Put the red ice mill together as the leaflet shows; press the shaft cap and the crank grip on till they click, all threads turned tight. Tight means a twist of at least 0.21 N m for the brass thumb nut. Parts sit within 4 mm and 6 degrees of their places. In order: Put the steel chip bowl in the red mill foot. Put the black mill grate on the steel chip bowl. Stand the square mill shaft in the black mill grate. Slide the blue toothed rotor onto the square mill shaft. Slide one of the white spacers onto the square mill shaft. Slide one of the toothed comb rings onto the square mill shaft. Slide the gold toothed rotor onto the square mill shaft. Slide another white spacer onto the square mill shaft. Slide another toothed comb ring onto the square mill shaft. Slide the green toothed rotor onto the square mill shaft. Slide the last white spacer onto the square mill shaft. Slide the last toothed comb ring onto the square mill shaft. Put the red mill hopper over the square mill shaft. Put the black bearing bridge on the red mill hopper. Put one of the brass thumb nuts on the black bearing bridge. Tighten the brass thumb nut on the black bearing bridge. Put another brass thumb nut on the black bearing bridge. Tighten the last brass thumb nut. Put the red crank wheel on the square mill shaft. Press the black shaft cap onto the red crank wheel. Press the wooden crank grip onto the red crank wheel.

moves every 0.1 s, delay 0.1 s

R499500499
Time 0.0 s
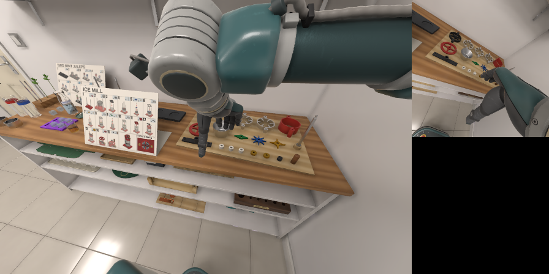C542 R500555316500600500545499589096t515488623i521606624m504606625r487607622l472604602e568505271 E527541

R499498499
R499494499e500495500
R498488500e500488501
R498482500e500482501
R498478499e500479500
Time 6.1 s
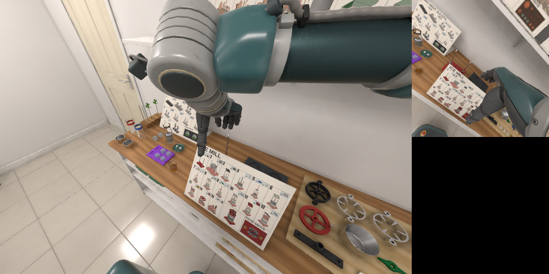C541 R499554317500600501545499589096t515488623i521606624m504606625r487607622l472604602e566505274 E527541

B533555533
B530550530
B525543526
B519533520
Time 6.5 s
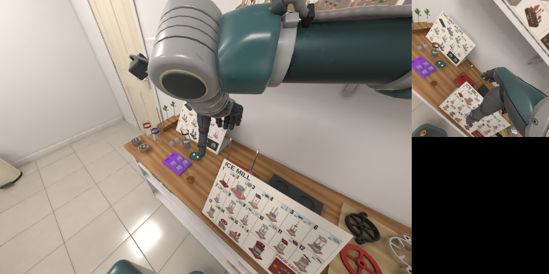C542 R500555315500600500545500589096t515488623i521606624m504606625r487607622l472604602e569505270 E527541

B512521513
hold
hold
hold
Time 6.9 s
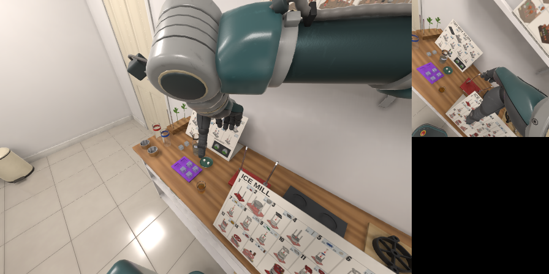C542 R500555315501600500545500589096t515488623i521606624m504606625r487607622l472604602e570504269 E527541

hold
hold
hold
hold
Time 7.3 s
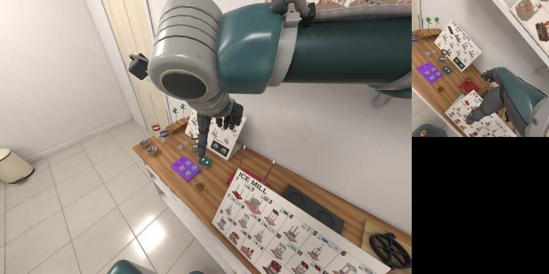C542 R500554316500600501545499589096t515488623i521606624m504606625r487607622l472604602e568505272 E527541

hold
hold
E497501
E479504
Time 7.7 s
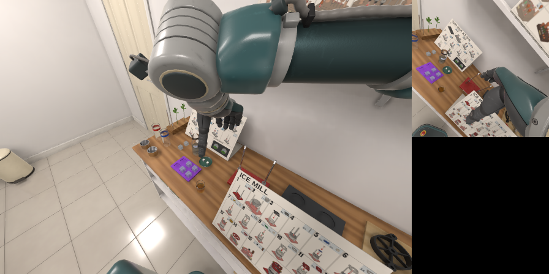C542 R500554316500600500545500589096t515488623i521606624m504606625r487607622l472604602e568505271 E527541

E450508
E420513
E404516
E411515
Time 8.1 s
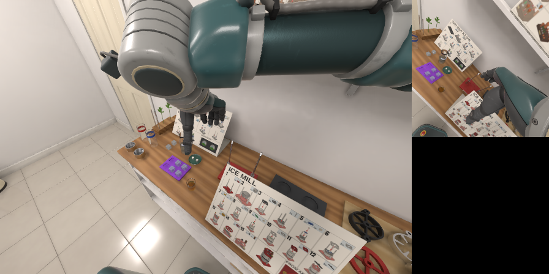C543 R487554316500600500531499595096t515488623i521606624m504606625r487607622l472604602e561504282 E518543

E438511
hold
hold
hold
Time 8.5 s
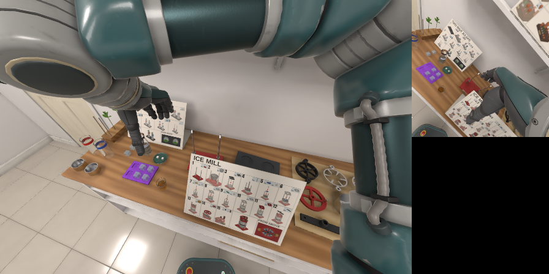C546 R462553310500600501501499600096t515488623i521606624m504606625r487607622l472604602e542503300 E501546

hold
hold
hold
hold
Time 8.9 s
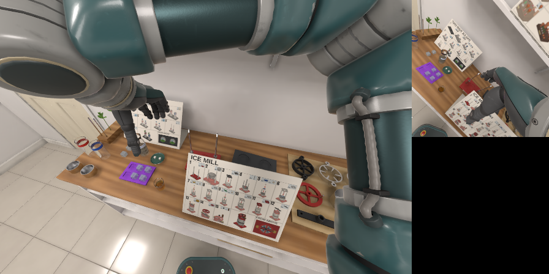C546 R460553309500600501499499600096t515488623i521606624m504606625r487607622l472604602e541503301 E500546

Rt500497499i500504498m500501499
Rt500490495i500512494m500508496r500504498l500502499
Rt500482490i500517490m500512493r500509495l499507495
Rt501481487i500521485m500519487r500518488l499513490
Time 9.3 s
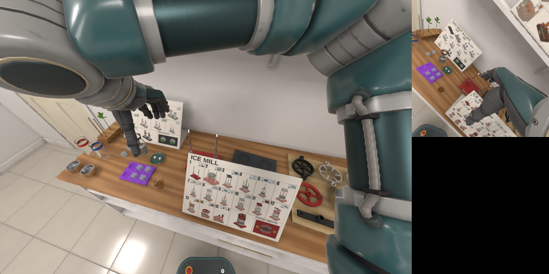C546 R460553309500600501499499600096t515484622i521608623m504608624r487608621l472605602e541503301 E500546

Rt500486488m500513489r500519486l499514487
Ri500510491m500511491r500513490l498514486
Rt498497496i500504495m500506495r500507494
Rt500499498r500503497
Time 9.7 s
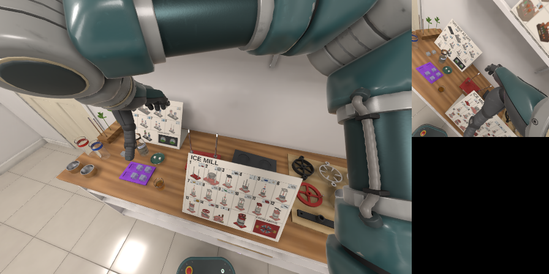C546 R460553309500600501499499600096t515465608i521628609m504627611r487628607l471619591e541503301 E500546

R499499499t500502501i500493504m500498502r500497502l501496504
R499490499t501507507i500488510m500491508r500490508l502491509
R501480501500501500500t500511510m500488510r500488510l501494506e504488490
R512479511500505500500t500510508i500490507m500488509r500489509l500495504e514484486
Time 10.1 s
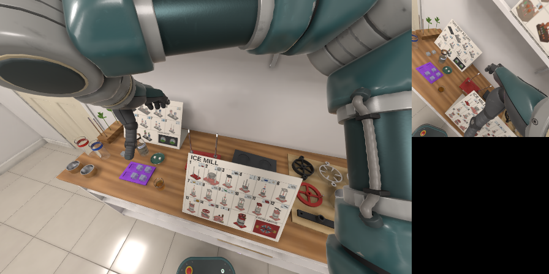C546 R460552309500600500499500600096t515466608i521624612m504627612r487626608l471617593e541503301 E500546

R525486523499510500500t500509505i500494504m500494504r500495504e522491490
R535500534499513500500t500506503m500496502r500496502e527504499
R538512539499514500500t500502502i500495502m500497501
R539519540499515500500t500494497i500499500m500498501
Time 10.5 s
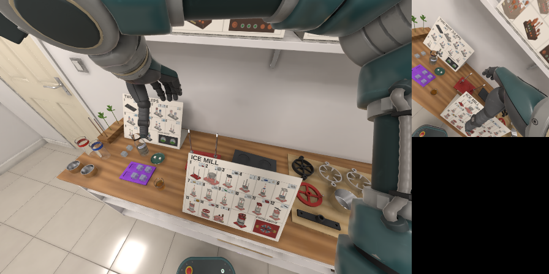C546 R469546318500600499511501599096t515478618i521614619m504616620r487616616l472609599e549500298 E500546

R538519538499515500500t500498499
R540519536499515499500t500507502i500499500m500499500
R542519534499515499500t500520506i500491503m500495501
R545519531499515499500t500502501i500501500m500501500e526514499
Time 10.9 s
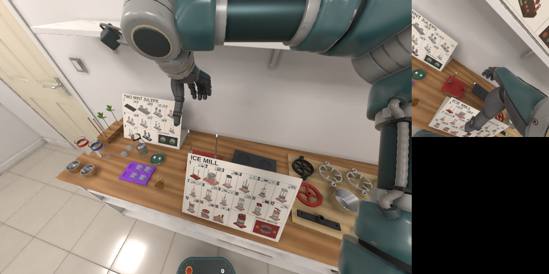C546 R485554334499600497531503595096t515478618i521612620m504614621r487615617l472609599e560507299 E500546

R547519527499515500500t500503501i500500501m500499501e527513496
R549518523499514500500t500491497i500506498m500503499l499504497e528514495
R550518519499514500500e530516494
R552518516500513500500e531516491
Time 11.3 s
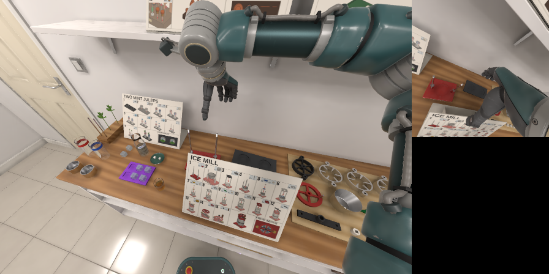C546 R505562346498600495551505586096t515485620i521611621m504613621r487615617l472609599e571512298 E500546

R553518512500513500500m500501500l500502499e532516488
R554517507499512500500e532515485
R555516504499511500500
R556516502499511500500
